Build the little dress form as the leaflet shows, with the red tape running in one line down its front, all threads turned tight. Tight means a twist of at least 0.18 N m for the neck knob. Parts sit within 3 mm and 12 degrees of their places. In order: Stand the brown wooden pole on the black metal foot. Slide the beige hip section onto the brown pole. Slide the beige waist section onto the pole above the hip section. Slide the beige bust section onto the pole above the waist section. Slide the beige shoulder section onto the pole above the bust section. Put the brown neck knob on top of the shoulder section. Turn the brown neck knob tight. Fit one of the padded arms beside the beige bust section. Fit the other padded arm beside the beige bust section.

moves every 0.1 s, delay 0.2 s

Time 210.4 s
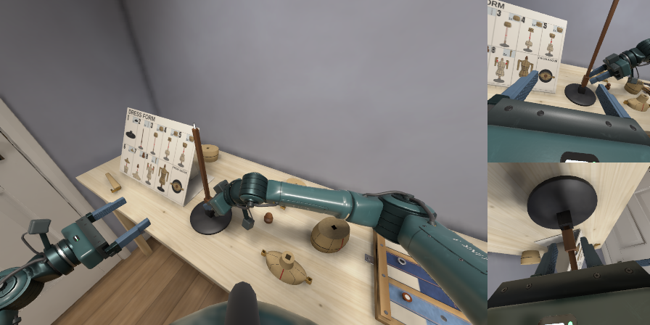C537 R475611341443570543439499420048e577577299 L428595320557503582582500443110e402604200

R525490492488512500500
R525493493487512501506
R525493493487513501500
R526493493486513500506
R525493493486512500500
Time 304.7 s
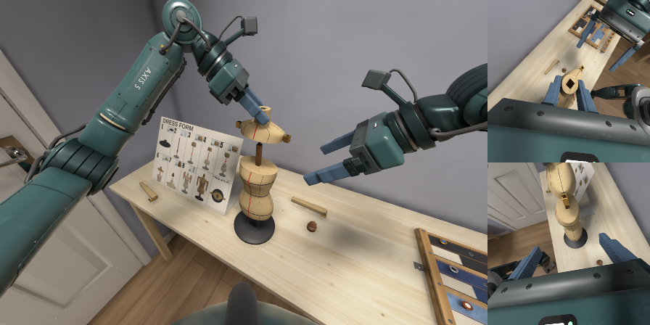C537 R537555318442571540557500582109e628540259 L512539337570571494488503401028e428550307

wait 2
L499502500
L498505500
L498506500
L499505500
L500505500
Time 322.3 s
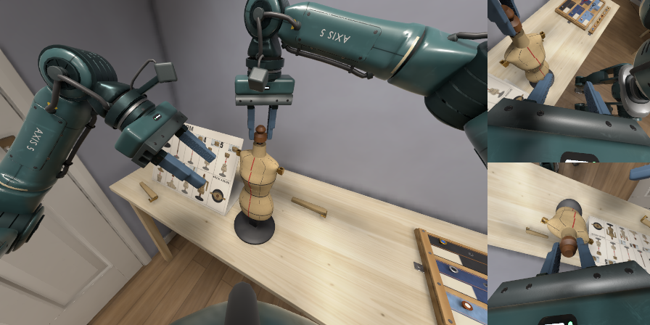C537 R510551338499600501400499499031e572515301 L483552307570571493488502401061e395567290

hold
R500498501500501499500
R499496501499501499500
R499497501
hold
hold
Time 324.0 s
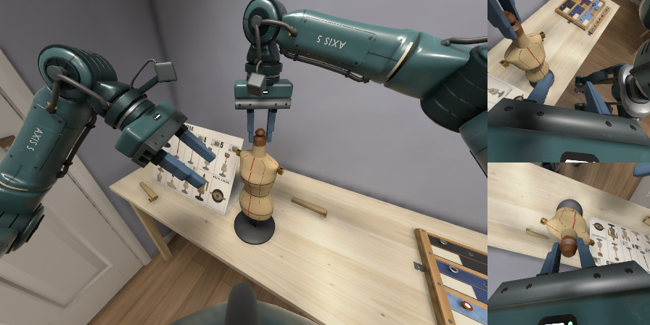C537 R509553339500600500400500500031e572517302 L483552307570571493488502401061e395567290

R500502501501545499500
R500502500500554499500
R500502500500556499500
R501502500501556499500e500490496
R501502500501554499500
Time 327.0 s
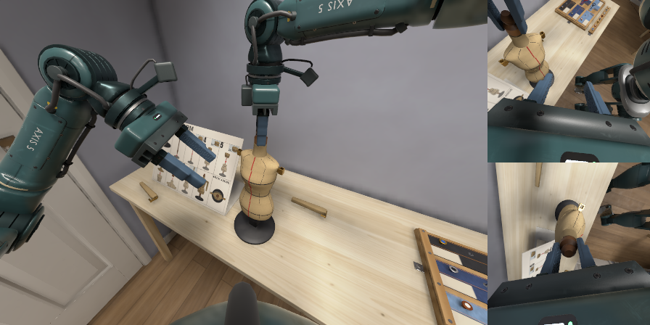C537 R509553339499600500489500401032e565492289 L483552307570571493488502401061e395567290

hold
hold
hold
hold
R500500500500478500500
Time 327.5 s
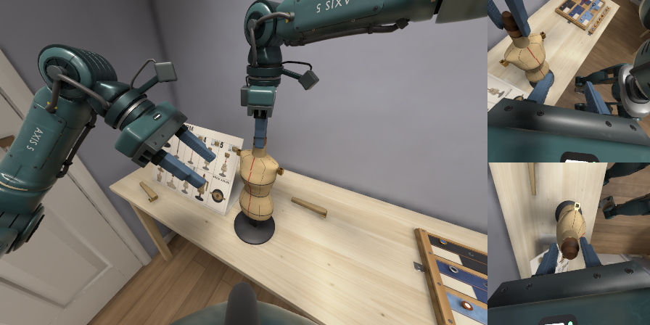C537 R509554339499600500479500402042e563491287 L483552307570571493488502401061e395567290

R500500500500456500500
R500500500500447501500
R500499500499447501500
R499500500499447501500
R499500500500447501500
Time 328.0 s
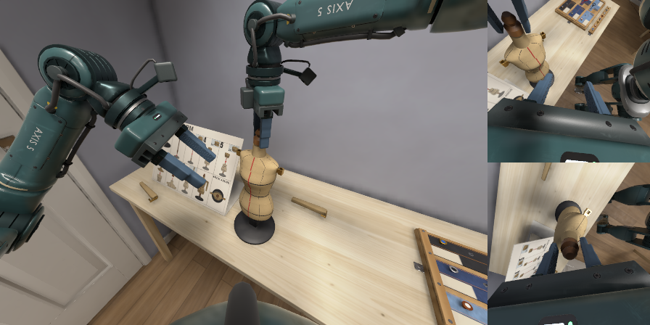C537 R509554339499600500529500404042e566494290 L483552307570571493488502401061e395567290

R500500500500447501500
R500500500500446501500e504508505
R500500500500447500500
R499500500500447500500
R499500500500447501500
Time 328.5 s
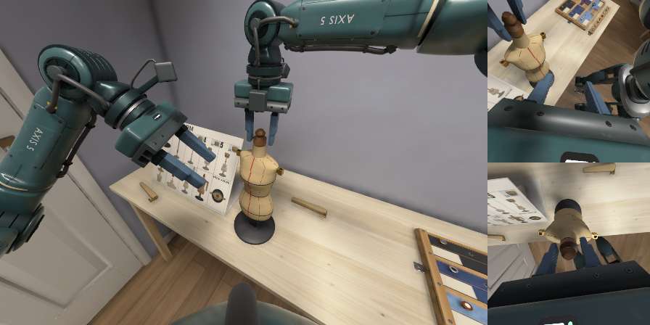C537 R509553339499600500596501472042e570501294 L483552307570571493488502401061e395567290

R500500500499447501500
R500500500500447500500
R500500500500448501500
R500500500500447501500e502507504
R500500500500447500500
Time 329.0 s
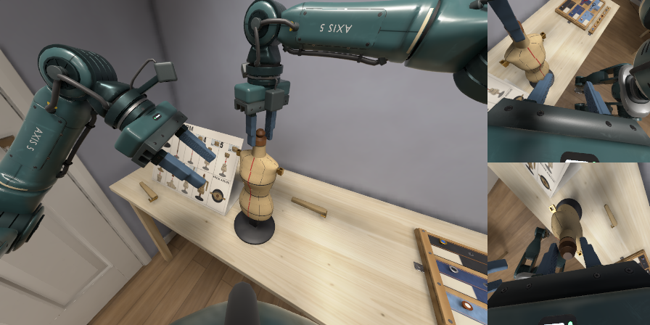C537 R509553339499600500576501565042e571507297 L483552307570571493488502401061e395567290

R499500500500447500500
R499500500499447500500
R500500500499446500500
R500500500500447501500
R500500500500447501500e501506502
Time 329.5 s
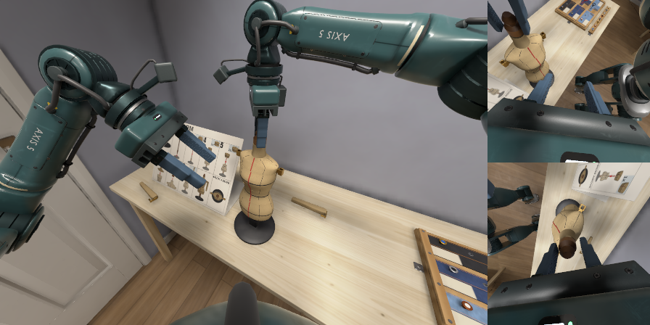C537 R509554339499600499488501599042e572511300 L483552307570571493488502401061e395567290

R500500500500447500500
R499500500500447500500
R500500500499447500500
R500500500499448500500
R500500500500447500500
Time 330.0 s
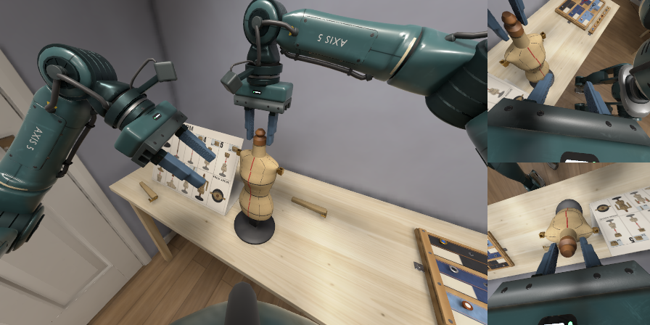C537 R509553339500600500410500544042e572515302 L483552307570571493488502401061e396566290

R500499500500447501500e501503501
R500500500500450501500
R500500500500469500500
R500500500500489500500
hold
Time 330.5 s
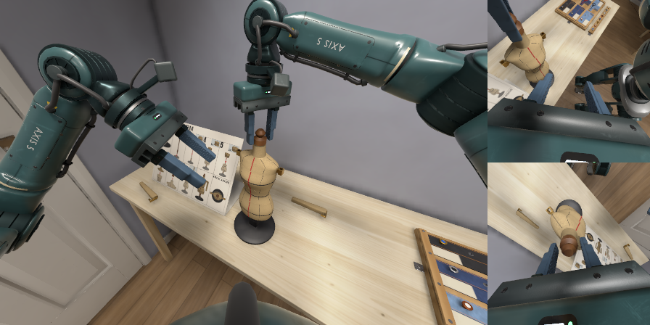C537 R509553339499600500413499451042e572519303 L483552307570571493488502401061e395567290

R500500500
R500500500500500500496
R500501499
R500501498500500500462
hold
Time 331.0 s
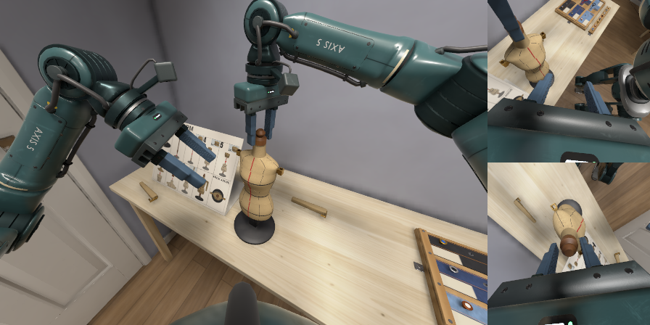C537 R509553339499600500418499443038e572519303 L483552307570571493488502401061e395567290

hold
hold
R500500500500504499500
R500500500500522499500
R501500500500542500500
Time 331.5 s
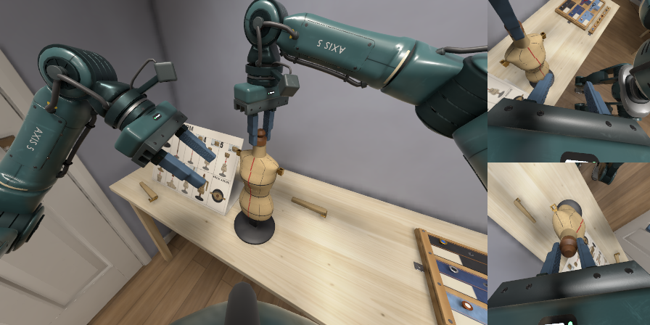C537 R509554338499600500418499443031e572519303 L483552307570571493488502401061e395567290

R501500500500551500500
R501500500500553500500
R500500500500553499500e499491497
R500500499500553499500
R500500499500553499500
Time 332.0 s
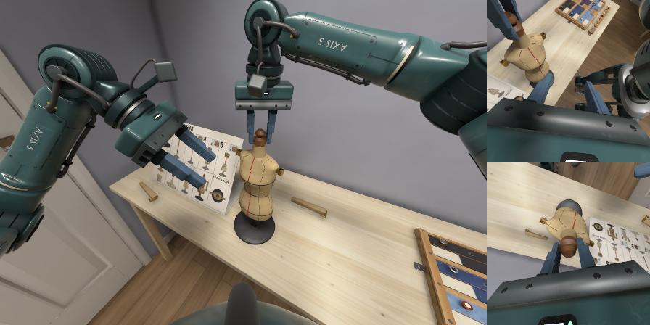C537 R509554338499600500400499510031e573517302 L483552307570571493488502401061e395567290

R501500500500553499500
R501500500499553499500e498490496
R501501500499553500500
R500501499500553499500
R500501500500554499500
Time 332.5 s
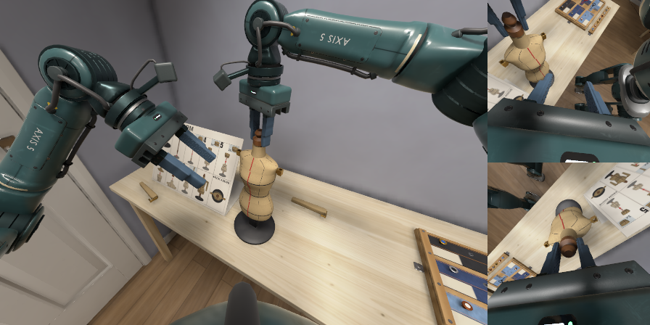C537 R509554338499600500454499589031e573513300 L483552307570571493488502401061e395567290

R500501500500553499500
R500501500500553500500e498490495
R501501500500552500500
R501501500500553500500
R500501500500554499500
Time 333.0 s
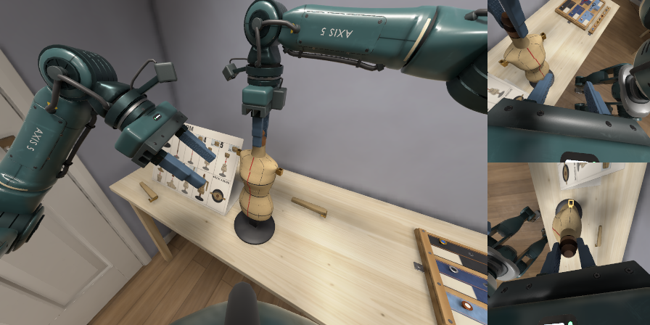C537 R509553338499600500548500588031e572508298 L483552307570571493488502401061e395567290

R500501500500553499500
R501501500500554499500e495488494
R501501500500553499500
R501501501500553499500
R501501501500552499500
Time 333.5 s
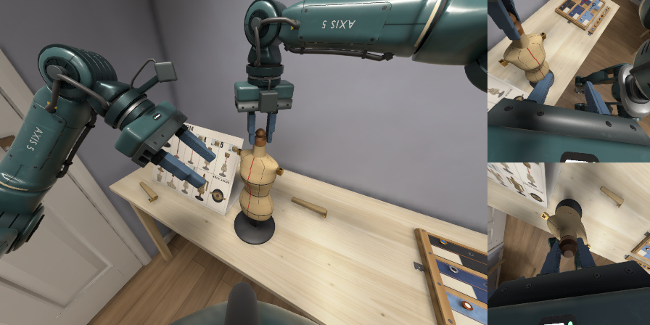C537 R509553338499600500600501507031e571503295 L483552307570571493488502401061e396567290

R501501500500553498500
R501501500500553498500e491486492
R501501500500553498500
R501501500500553499500
R501501499500553499500
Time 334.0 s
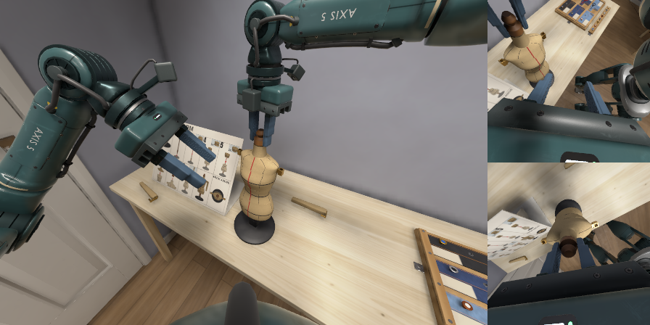C537 R509554338499600500561501421031e568497292 L483552307570571493488502401061e395567290

R501501500499550499511
R501501500499531499500
R500500500500511500500
hold
hold
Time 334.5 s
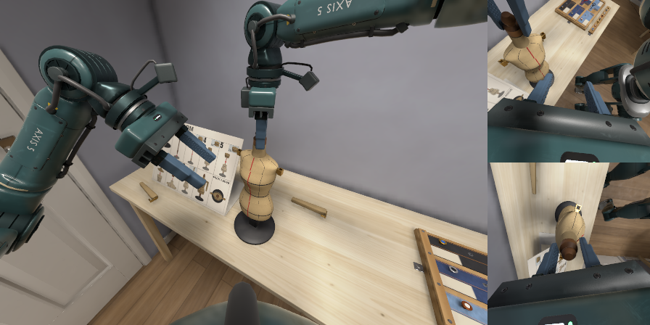C537 R510554338500600499480499402042e564492288 L483553307570571493488502401061e395567290

hold
hold
R500500501500496500500
R500500501500478500500
R499500500500458500500
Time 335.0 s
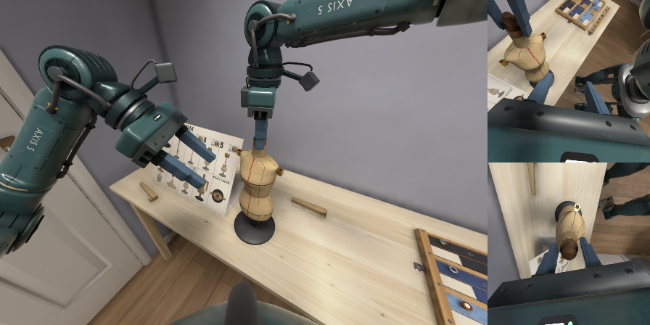C537 R510554338499600500479500402042e565492288 L483553307570571493488502401061e395567290

R499500500500449501500
R500500500500446501500e507510506
R500500500500446501500
R499499499500447500500
R499500500500447500500
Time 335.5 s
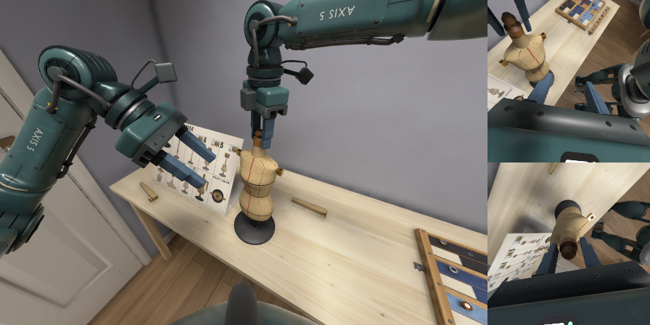C537 R509554338499600500548501412042e568496291 L483552307570571493488502401061e395567290

R500500500499446501500
R500500500499447501500
R500500500500447501500e503508505
R500500500500447500500
R499500500500446500500
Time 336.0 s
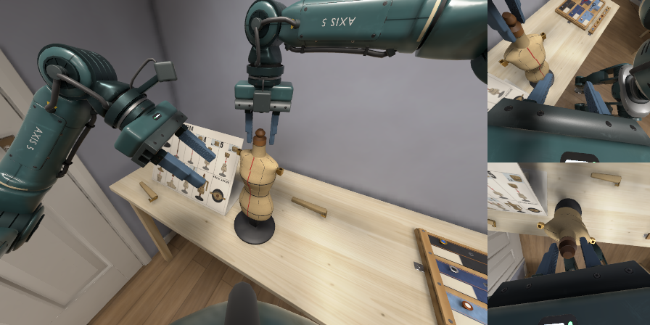C537 R509553338499600500600501492042e571503295 L483552307570571493488502401061e395566290

R499500500500447501500
R500500500500447501500
R500500500500446500500
R500500500500447500500e500507504
R500500500499447501500
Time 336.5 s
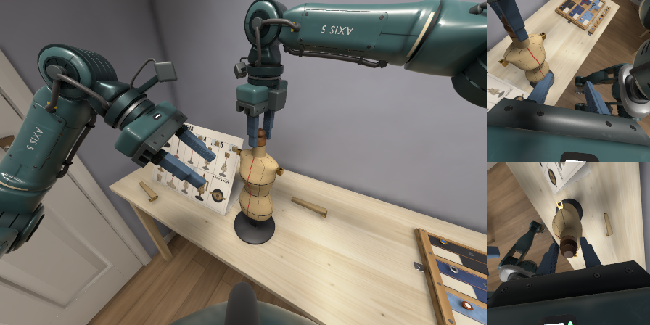C537 R509554338499600500561501579042e572508298 L483552307570571493488502401061e395566290

R500500500499447501500
R500500500500446500500
R499500500500447500500
R499500499500446500500e499506503
R500500500500447501500
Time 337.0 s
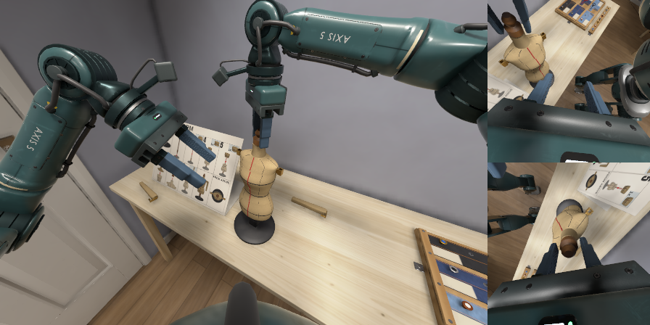C537 R510554338499600499467500594042e572513300 L483552307570571493488502401061e395567290

R500500500499446501500
R500500500499447500500
R500500500500448500500
R500500500500447500500e500503501
R500500500500446500500
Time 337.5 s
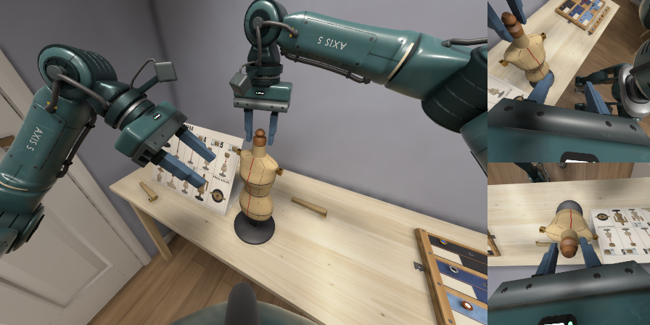C537 R509554338499600499403500524042e572517302 L483552307570571493488502401061e395566290

R500499500500450501500
R500500500500469500500
R500500500500489500500
hold
hold
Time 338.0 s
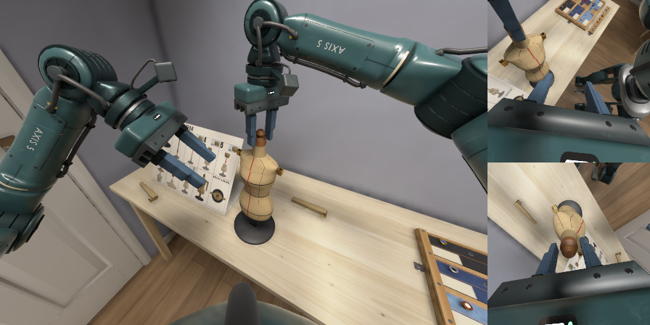C537 R510554338500600499418500442042e572520303 L483552307570571493488502401061e395567290

R500500500500500500496
R500501500
hold
hold
R500500500500501500462
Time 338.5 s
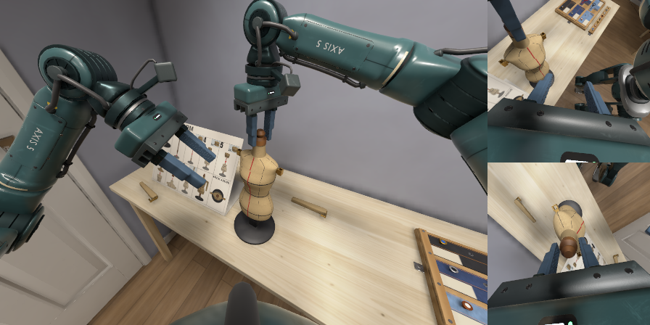C537 R509554338500600499420499440038e572520303 L483552307570571493488502401061e395567290

hold
R500500500500500500500
hold
R500500500500503500500
R500500500500522500500e500494498
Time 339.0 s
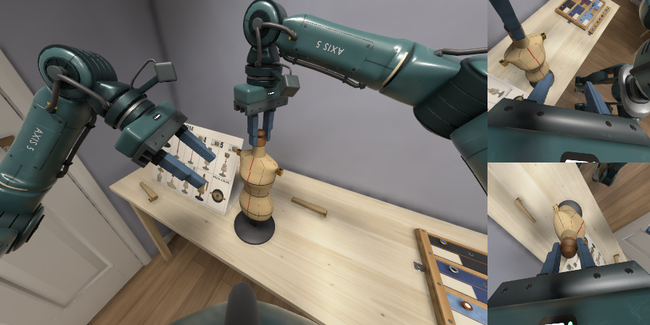C537 R509554338500600499419499441030e572520303 L483552307570571493488502401061e395567290

R500500500500542500500e501484494
R501500500500551499500
R501500500500552499500
R501501501501553499500
R501501500501554499500e500489495
